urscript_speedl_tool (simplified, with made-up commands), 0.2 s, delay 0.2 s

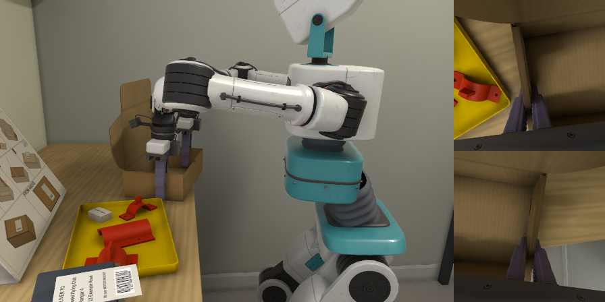R -131 368 1160, -4 100 8, 14 -8 99, 12. L -171 385 902, -5 100 1, 13 -1 99, 9. Base. Camera 1201, 1 27 96, 100 -3 0

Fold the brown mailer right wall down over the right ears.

right: speedl(in_tool([0.000, 0.000, 0.007, -0.13, 0.02, -0.02]), a=5)
right: rq_move(254)
left: speedl(in_tool([0.000, 0.000, 0.000, 0.00, 0.00, 0.00]), a=5)
left: rq_move(243)
set_base([0.000, 0.000, 0.00])
